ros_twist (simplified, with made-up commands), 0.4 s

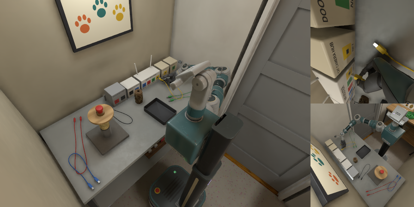R 590 -385 48, 56 83 -5, 9 -11 -99, 0, tips 19 37 124, 17 58 126, 6 45 63, -10 42 56, -22 42 51. Base. Camera -169 475 961, 48 -50 -73, -70 -71 2

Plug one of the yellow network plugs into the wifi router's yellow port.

twist: {linear: {x: 0.021, y: 0.000, z: -0.004}, angular: {x: -0.11, y: -0.11, z: 0.02}}
gripper: {position: 0.000}
thumb: {thumb_x: 0.000, thumb_y: 0.000, thumb_z: 0.000}
index: {index_x: 0.000, index_y: 0.000, index_z: 0.000}
middle: {middle_x: 0.000, middle_y: 0.000, middle_z: 0.000}
ring: {ring_x: 0.000, ring_y: 0.000, ring_z: 0.000}
little: {little_x: 0.000, little_y: 0.000, little_z: 0.000}
cmd_vel: {linear: {x: 0.000, y: 0.000}, angular: {z: 0.000}}
